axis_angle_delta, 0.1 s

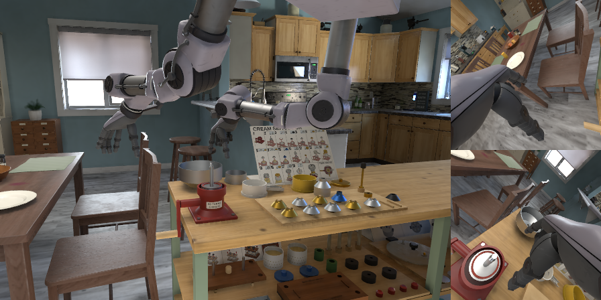R 468 -307 1017, -1 0 -100, 87 -50 -1, 71, tips 15 -12 123, 26 105 125, 5 43 74, -11 40 66, -27 38 59. L 641 -26 1046, 0 0 -100, -100 0 0, 96, tips 15 12 123, 26 -105 124, 5 -106 125, -16 -106 122, -40 -102 103. Base. Camera -160 611 1241, 54 -82 -19, -84 -55 0

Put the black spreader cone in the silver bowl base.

right position: 0.0 -0.1 0.0; rotation: -0.56 0.83 0.01 0.1; gripper: 7.1; thumb: 0.0 0.0 0.0; index: 0.0 0.0 0.0; middle: 0.0 0.0 0.0; ring: 0.0 0.0 -0.1; little: 0.0 0.0 0.0
left position: 0.0 -0.1 0.0; rotation: -0.29 0.95 0.15 0.1
base: 3.2 -2.1 -5.8
